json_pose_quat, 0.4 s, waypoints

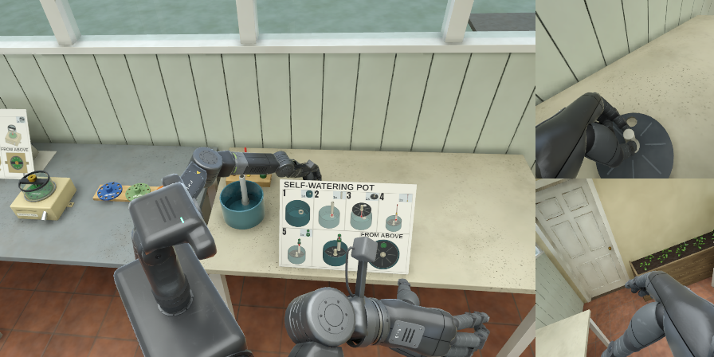R 323 -311 595, 78 26 -56, 36 -93 7, 96, tips 15 -12 123, 21 106 124, 4 106 125, -13 107 122, -28 104 102. L 658 417 52, 22 -38 -90, -87 -50 0, 7, tips 15 -30 124, 16 -58 126, 7 -45 66, -10 -41 58, -22 -41 53. Base. Camera -38 -465 1173, 35 64 -69, 85 -53 -6
{"right": {"position": [0.323, -0.311, 0.595], "rotation": [0.055, -0.867, -0.177, -0.463], "gripper": 0.096, "thumb": [0.015, -0.012, 0.123], "index": [0.021, 0.106, 0.124], "middle": [0.004, 0.106, 0.125], "ring": [-0.013, 0.107, 0.122], "little": [-0.028, 0.104, 0.102]}, "left": {"position": [0.658, 0.417, 0.052], "rotation": [0.110, 0.843, -0.489, 0.195], "gripper": 0.007, "thumb": [0.015, -0.030, 0.124], "index": [0.016, -0.058, 0.126], "middle": [0.007, -0.045, 0.066], "ring": [-0.010, -0.041, 0.058], "little": [-0.022, -0.041, 0.053]}, "base": [0.000, 0.000, 0.000]}

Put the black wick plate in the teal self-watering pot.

{"right": {"rotation": [0.055, -0.866, -0.177, -0.464]}, "left": {"position": [0.643, 0.423, 0.123], "rotation": [0.110, 0.852, -0.472, 0.198], "gripper": 0.000, "thumb": [0.016, -0.037, 0.123], "index": [0.017, -0.050, 0.124], "middle": [0.007, -0.045, 0.065], "ring": [-0.010, -0.042, 0.058], "little": [-0.021, -0.041, 0.053]}}
